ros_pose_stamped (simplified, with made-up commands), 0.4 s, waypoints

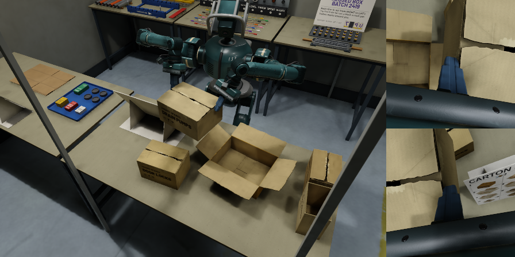R 472 -129 403, 43 8 -90, -20 -96 -18, 0. L 539 128 400, 36 -33 -87, -37 -91 19, 0. Base. Camera 1425 440 1170, -65 -32 -69, -41 91 -4
right_pose: {position: {x: 0.4723, y: -0.1289, z: 0.4035}, orientation: {x: -0.968, y: 0.120, z: -0.212, w: 0.066}}
right_gripper: {position: 0.0000}
left_pose: {position: {x: 0.5395, y: 0.1277, z: 0.3996}, orientation: {x: 0.954, y: -0.165, z: 0.211, w: 0.134}}
left_gripper: {position: 0.0000}
base: {forward: 0.0000, left: 0.0000, turn_left: 0.000}

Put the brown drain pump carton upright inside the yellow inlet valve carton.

right_pose: {position: {x: 0.4725, y: -0.1210, z: 0.4044}, orientation: {x: -0.967, y: 0.114, z: -0.214, w: 0.080}}
right_gripper: {position: 0.0004}
left_pose: {position: {x: 0.5357, y: 0.1179, z: 0.4005}, orientation: {x: 0.951, y: -0.172, z: 0.211, w: 0.146}}
left_gripper: {position: 0.0002}
base: {forward: 0.0001, left: 0.0045, turn_left: 0.002}
